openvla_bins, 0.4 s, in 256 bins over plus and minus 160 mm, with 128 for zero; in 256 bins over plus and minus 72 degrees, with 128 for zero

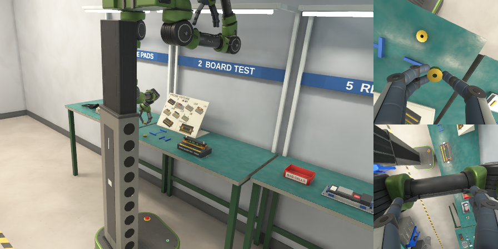R 97 -513 1388, -6 95 32, 79 -15 60, 126, tips 0 -75 146, 12 74 147, -12 74 147. L -323 -19 2119, -5 95 32, -92 -17 36, 21, tips 0 19 144, 12 -19 147, -12 -18 145. Base. Camera 1572, 6 -95 -32

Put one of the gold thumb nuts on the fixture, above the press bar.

128 128 128 128 128 128 255 128 128 128 128 128 128 128 128 128 216 132 107 126 147 133 11 128 128 128 128 128 128 128 128 128 128 128 128
